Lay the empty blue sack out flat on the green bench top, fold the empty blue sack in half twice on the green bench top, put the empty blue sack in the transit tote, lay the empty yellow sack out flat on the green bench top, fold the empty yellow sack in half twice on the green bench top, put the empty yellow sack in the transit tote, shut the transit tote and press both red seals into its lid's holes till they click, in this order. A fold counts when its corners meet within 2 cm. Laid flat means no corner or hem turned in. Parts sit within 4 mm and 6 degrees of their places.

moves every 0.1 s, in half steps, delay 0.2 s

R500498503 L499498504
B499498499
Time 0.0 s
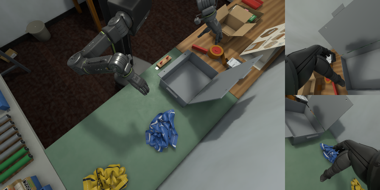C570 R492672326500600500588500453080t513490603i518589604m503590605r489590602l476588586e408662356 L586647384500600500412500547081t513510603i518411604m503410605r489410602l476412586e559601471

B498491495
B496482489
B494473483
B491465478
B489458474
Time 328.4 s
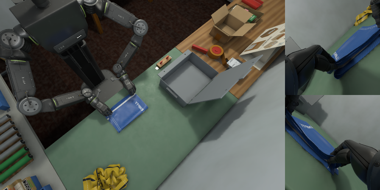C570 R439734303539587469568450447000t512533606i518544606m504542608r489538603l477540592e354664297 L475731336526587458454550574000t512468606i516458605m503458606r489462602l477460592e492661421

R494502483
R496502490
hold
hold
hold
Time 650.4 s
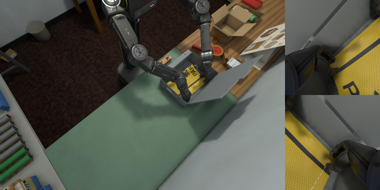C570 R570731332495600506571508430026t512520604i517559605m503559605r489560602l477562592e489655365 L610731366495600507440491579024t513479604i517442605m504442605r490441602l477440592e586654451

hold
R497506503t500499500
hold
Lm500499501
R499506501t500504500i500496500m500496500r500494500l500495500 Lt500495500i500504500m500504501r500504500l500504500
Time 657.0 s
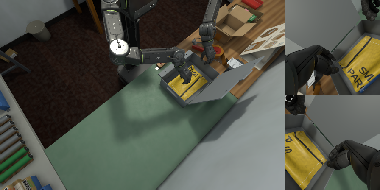C570 R561691346500600500578500438014t513526605i518553605m504553605r489553602l477554592e468633353 L597691379500600500448500585021t512479606i517440607m504450602r490448601l477445591e604632471

Li498485497m501502478r501505471l503512466
Li498494499m501501491r500499483l500502479
Lm500500496r500499495l500499489
Lm500500498r500500498
Lr500500498
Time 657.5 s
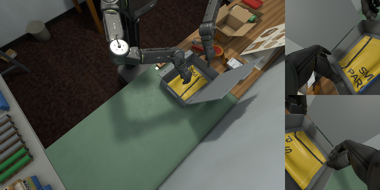C570 R561691347500600500578500438014t513526605i518553605m504553605r489553602l477554592e468633353 L597691379500600500448500585060t512510603i513411604m505464565r492466560l482468555e604632471

L507510496501492499500t500495501i500510501l500500499
L522532483506480494500t500489501i500516501r500500498
L539554471508468491500t500488501i500515501
L549566464510462487500t500487500i500513500
L549572464510460487500t500488500i500513500
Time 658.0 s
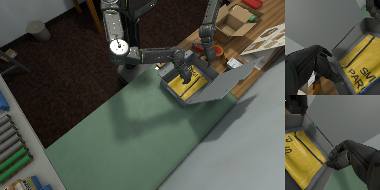C570 R561691347500600500578500438014t513526605i518553605m504553605r489553602l477554592e468633353 L598692378501600501445500583051t512506604i512421605m505464563r492466556l482467550e603633470

L546574467510462487500t500488500i500512500
L539576474508466491500t500488500i500511500
L534578480510474496500t500490500i500505500
L527578484510480498500t500491500i500504500
L524578487508486500500t501499499i501505499
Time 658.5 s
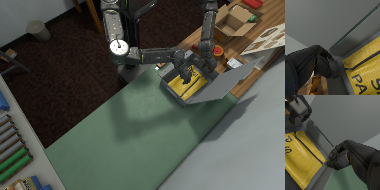C570 R561691346500600500578500438014t513526605i518553605m504553605r489553602l477554592e468633353 L608708370506599510424498565021t512485605i512441605m505464563r492467556l482467550e595641456

L520578488508488500500t501490497i502515496m500500498r500500498l500500498
L520580488507488501500t500498500i500501500m500499500r500499500l500500499
L515566493507488501500t500491499i500505499m500500499r500500499
L508542497t500503501i499492502m500500501r500500501l500500501
L503518503501496499500t499502501
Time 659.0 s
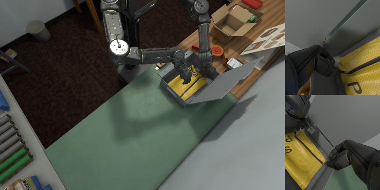C570 R561691347500600500578500438014t513526605i518553605m504553605r489553602l477554592e468633353 L613723367504598517418493557007t513476603i513449604m505463562r492466555l482467549e583651445

hold
hold
hold
R500498503 L499508504
L499516504
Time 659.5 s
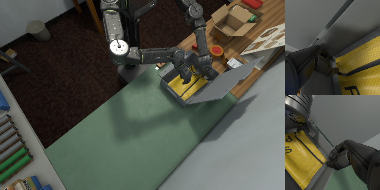C570 R561691347500600500578500438014t513526605i518553605m504553605r489553602l477554592e468633353 L614727366504598518417493555012t512478605i513444605m505463562r492466556l482467550e575655441

L499522504
L500524506
L499516507
hold
hold
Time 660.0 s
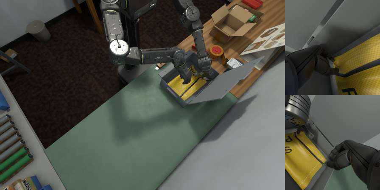C570 R561691346500600500578500438014t513526605i518553605m504553605r489553602l477554592e468633353 L615731366503598518417493555012t512478605i513444605m505463562r492466556l482467550e570657438

L499498507
hold
hold
hold
hold
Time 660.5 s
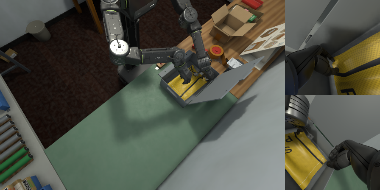C570 R561691347500600500578500438014t513526605i518553605m504553605r489553602l477554592e468633353 L615732366504598518417493555012t512478605i513444605m505463562r492466556l482467550e567658437

hold
Lt501496500i500502500
Lt501494500i500504500
hold
Lt500495500i500504500
Lt500495500i500504500
Lt499495500i500504500
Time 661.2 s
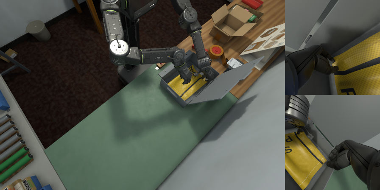C570 R561691346500600500578500438014t513526605i518553605m504553605r489553602l477554592e468633353 L615732366504598518417493555005t513473605i513447605m505463562r492466556l482467550e567658437

Lt500495500i501505500
Lt500495500i501505500
Lt500494500i500505500
Lt500494500i500506500
Lt500493499i501506499
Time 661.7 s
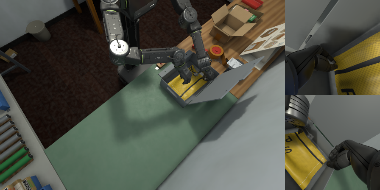C570 R561691346500600500578500438014t513526605i518553605m504553605r489553602l477554592e468633353 L615732366504598518417493555000t513467605i514452606m505463562r492466556l482467550e567658437

Li501508498
Lt501491498i501507498
Lt502482494i503514495m500500498r500500498l500500498
Lt503474489i504521490m500500497l501500498
Lt503472487i502524487r500500497
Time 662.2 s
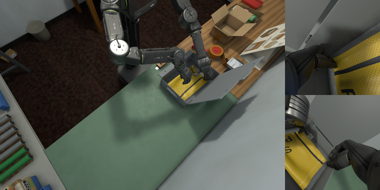C570 R561691346500600500578500438014t513526605i518553605m504553605r489553602l477554592e468633353 L615732366504598518417493555000t512465606i514456606m505463562r492466556l482467550e567658437

Li499520489m500500497l501499498
Lt507480490r500500498
Lr500500498l500500498
Lt508482492m500500498r500500498l500500498
Lm500500498r500500498
